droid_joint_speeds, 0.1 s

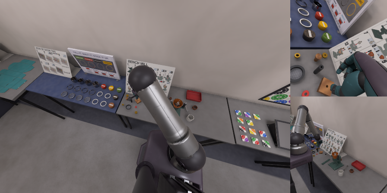R joints -55 57 -16 102 -32 -21 39, 443 384 932, 2 3 -100, 68 73 3, 16, tips 15 25 125, 15 68 126, 7 43 74, -10 40 66, -22 39 59. Torso joints 845. Base. Camera 8 174 1715, 50 13 -85, 26 -97 0

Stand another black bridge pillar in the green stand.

[-0.13, 0.33, -0.02, -0.41, 0.09, 0.12, 0.12, 0.83, 0.000, 0.000, 0.000, 0.000, 0.000, 0.000, 0.000, 0.000, 0.000, 0.000, 0.000, 0.000, 0.000, 0.000, 0.000, 0.006, 0.000, 0.000, 0.00]
